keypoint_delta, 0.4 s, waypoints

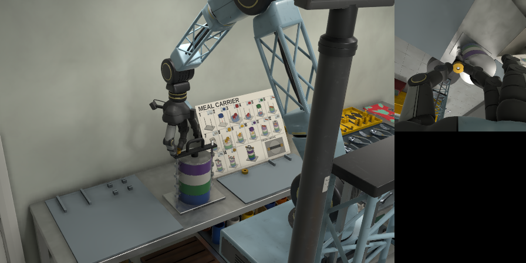R -50 732 1339, 0 100 -1, 45 0 90, 23, tips 0 -29 176, 30 99 175, 0 17 178, -30 95 176. Base. Camera 972, 1 45 89, 100 -2 0

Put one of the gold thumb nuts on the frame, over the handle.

R499497499503500496499500507t500499500i500500500m500501500r500500500 B500500500
